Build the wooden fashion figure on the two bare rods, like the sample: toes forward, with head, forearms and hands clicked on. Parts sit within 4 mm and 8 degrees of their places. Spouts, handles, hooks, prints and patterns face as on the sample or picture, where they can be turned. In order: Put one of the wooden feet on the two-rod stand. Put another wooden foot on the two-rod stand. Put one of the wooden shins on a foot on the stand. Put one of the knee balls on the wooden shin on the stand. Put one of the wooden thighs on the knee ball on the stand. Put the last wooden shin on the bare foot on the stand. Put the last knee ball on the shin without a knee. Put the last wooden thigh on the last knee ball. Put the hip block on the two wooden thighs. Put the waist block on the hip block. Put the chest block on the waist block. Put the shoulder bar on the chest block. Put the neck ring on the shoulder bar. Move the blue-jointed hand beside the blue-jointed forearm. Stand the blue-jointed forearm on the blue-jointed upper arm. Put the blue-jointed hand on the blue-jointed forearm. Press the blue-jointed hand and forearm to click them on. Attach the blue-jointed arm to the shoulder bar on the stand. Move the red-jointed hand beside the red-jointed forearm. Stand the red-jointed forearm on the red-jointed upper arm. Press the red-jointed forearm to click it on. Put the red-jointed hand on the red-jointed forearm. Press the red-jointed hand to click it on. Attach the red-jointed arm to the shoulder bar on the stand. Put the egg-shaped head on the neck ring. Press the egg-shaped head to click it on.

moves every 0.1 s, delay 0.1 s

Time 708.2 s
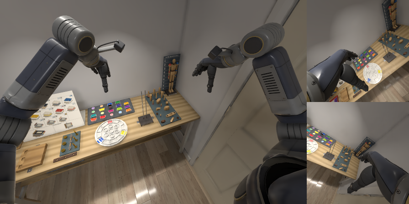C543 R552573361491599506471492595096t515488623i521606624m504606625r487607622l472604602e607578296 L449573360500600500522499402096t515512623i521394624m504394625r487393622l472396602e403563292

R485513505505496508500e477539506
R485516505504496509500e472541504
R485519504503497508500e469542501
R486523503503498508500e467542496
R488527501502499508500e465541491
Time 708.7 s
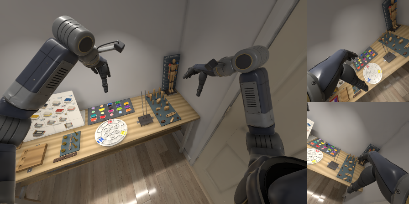C543 R544581365475596512466480592096t515488623i521606624m504606625r487607622l472604602e593600299 L449573360500600500522499402096t515512623i521394624m504394625r487393622l472396602e403563292

R490531499501501507500e464539487
R491535497499502506500e464537484
R492538495498502505500e464533480
R493541492497502503500e465530476
R495544488496503502500e467526472
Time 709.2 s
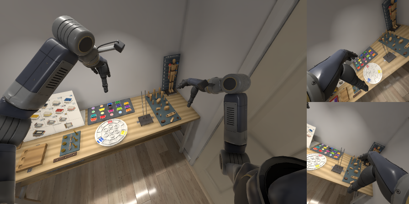C543 R538599365463592512470476592096t515488623i521606624m504606625r487607622l472604602e574621290 L449572360500600500522499402096t515512623i521394624m504394625r487393622l472396602e403563292

R497545485494504500500e470522470
R499545483494503499500e473518470
R500543480493503498500e477515470
R501541479493503498500e481511471
R501537479494502497500e484508473
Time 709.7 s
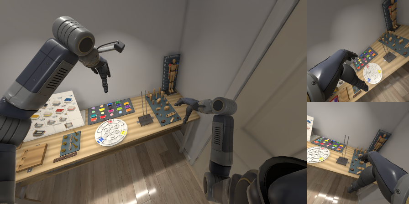C543 R537624357463593505476486596096t515488623i521606624m504606625r487607622l472604602e558633273 L449573360500600500522499402096t515512623i521394624m504394625r487393622l472396602e404563292

R502533479494501497500e487506476
R503527480494501497500e490504480
R503522483495501497500e492502484
R502516487497500497500
R501510491498500498500
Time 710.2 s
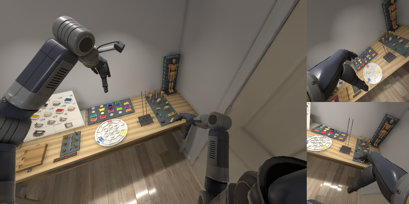C543 R538641346468595495479498598096t515488623i521606624m504606625r487607622l472604602e551636260 L449573360500600500522499402096t515512623i521394624m504394625r487393622l472396602e404563292

R501505495
hold
hold
hold
hold
R500498498
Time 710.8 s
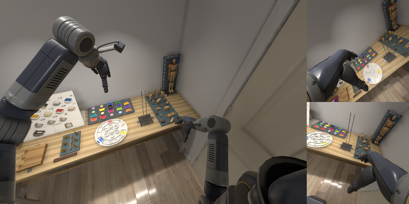C543 R538644344470595494479500598096t515488623i521606624m504606625r487607622l472604602e550636257 L449573360500600500522499402096t515512623i521394624m504394625r487393622l472396602e404563292

hold
R500499498
hold
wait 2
B504499501
B510496503
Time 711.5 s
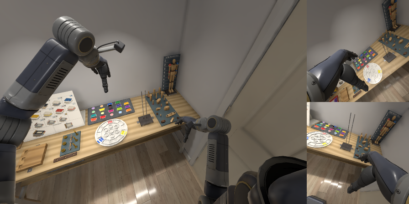C543 R538644344470595494479500598096t515488623i521606624m504606625r487607622l472604602e550636257 L449573360500600500522500402096t515512623i521394624m504394625r487393622l472396602e404563292

B518493506
B526491508
B534488510
B540486512
B545484513
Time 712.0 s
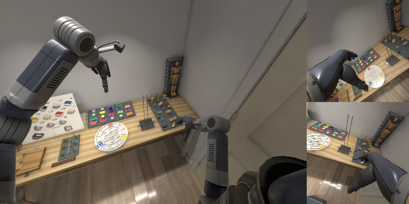C543 R538644345470595494479500598096t515488623i521606624m504606625r487607622l472604602e550636256 L449573361500600500522500402096t515512623i521394624m504394625r487393622l472396602e404564291

B549483514
B552482516
B553482517
B554482516
B554482516
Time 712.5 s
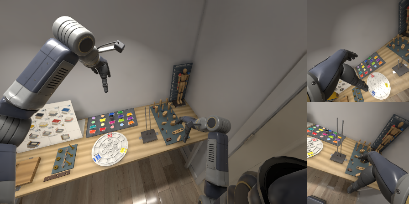C543 R538644344470595494479500598096t515488623i521606624m504606625r487607622l472604602e550636254 L449573360500600500522499402096t515512623i521394624m504394625r487393622l472396602e403563289

B552482516
B548483515
B544484513
B540486512
B534488510
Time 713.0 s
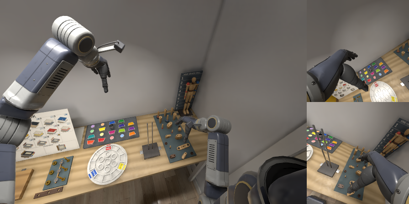C544 R538644343470595493479500598096t515488623i521606624m504606625r487607622l472604602e550636254 L449573360500600499522499402096t515512623i521394624m504394625r487393622l472396602e403563289

B526491508
B519493506
B511496503
hold
hold
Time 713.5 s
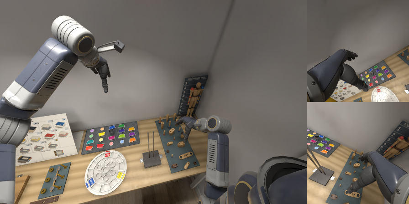C544 R538644343470595493479500598096t515488623i521606624m504606625r487607622l472604602e550636255 L449573359500600499522499402096t515512623i521394624m504394625r487393622l472396602e403563290

hold
hold
hold
hold
hold
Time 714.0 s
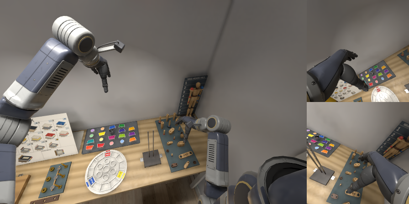C543 R538644344470595494479500598096t515488623i521606624m504606625r487607622l472604602e550636258 L449573360500600500522499402096t515512623i521394624m504394625r487393622l472396602e404563292

hold
hold
hold
hold
Li499500500m500510500r500504501
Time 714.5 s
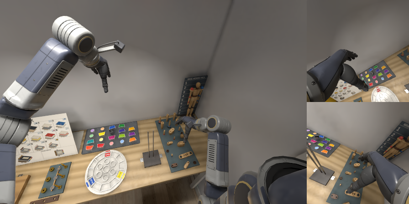C543 R538644344470595494479500598096t515488623i521606624m504606625r487607622l472604602e550636257 L449573360500600500522500402096t515512623i521394624m504394625r487393622l472396602e404563292

Li497500500m500534493r500524499l501512505
Li495500500m501555471r501558481l505543504
Li495500500m502550457r502560455l507563481
Lm502528461r502539451l505551456
Lr502512466l503524457
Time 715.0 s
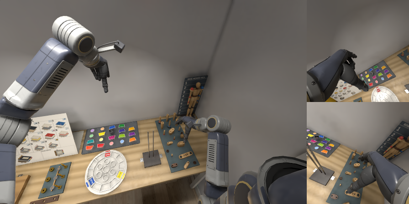C543 R538644344470595494479500598096t515488623i521606624m504606625r487607622l472604602e550636257 L449573360500600500522499402074t515512623i516395624m505453591r489456592l477451597e404563292

Lm501503492r501501488
Lm500500494l500499491
Lm500500496r500500498
Lr500500498l500499497
Lr500500496
Lr500500498
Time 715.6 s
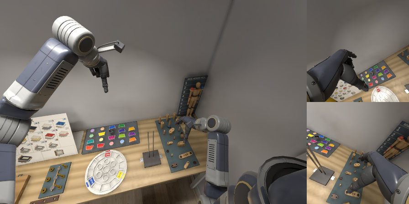C543 R538644344470595494479500598096t515488623i521606624m504606625r487607622l472604602e550636257 L449573360500600500522499402072t515512623i515395624m506457575r490460569l478462560e404563292

Lr500500498
Ri498500500m500487500r500495501
Ri496500500m500461491r500472499l501485506
Ri495500500m501443468r501440477l505454502
Rm502453453r502441452l507437478
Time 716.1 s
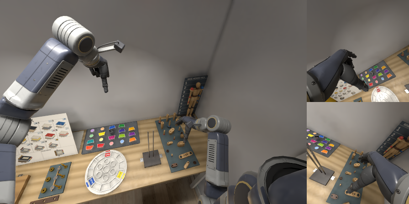C543 R538644344470595494479500598095t515488623i519606624m504591625r487598623l472602604e550636257 L449573360500600500522500402072t515512623i515395624m506457575r490460567l478461559e404563292

Ri498500500m502476459r505465447l506452454
Rr503491467
Rr500500488
Rr500500497l500501493
Rl500501497
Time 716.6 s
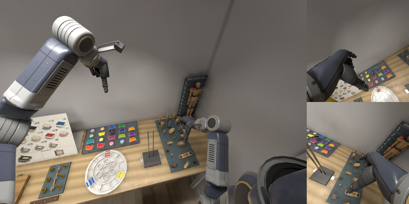C543 R538644344470595494479500598072t515488623i516605624m506544575r491540568l479538564e550636257 L449573360500600500522500402072t515512623i515395624m506457575r490460567l478461559e404563292

Rl500501497
hold
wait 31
L500500499
L501502500501500499500
L502505502502499498500
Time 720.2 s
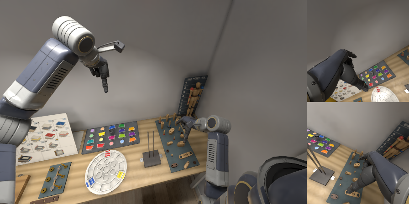C543 R538644344470595494479500598072t515488623i516605624m506543575r490540567l479539560e550636257 L449573360500600500522500402072t515512623i515395624m506457575r490460567l478461559e404563292

L503507504502498497500
L504509506503498495500e502516500
L505511507504497494500e505521501
L506514508505496493500e504523499
L506516509506496492500e504524498
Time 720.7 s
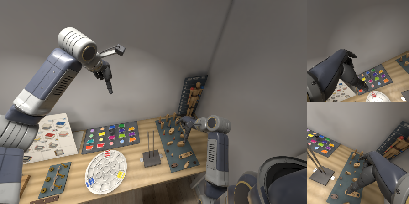C543 R538644344470595494479500598072t515488623i516605624m506543575r490540567l479539560e550636257 L451578364509599505526503403072t515512623i515395624m506457575r490460566l478461559e405570292

L506517509506496491500e506529497
L507518509507495490500e507532495
L508520509508494489500e508533493
L508521509508493488500e509535491
L507522508508492488500e512537489
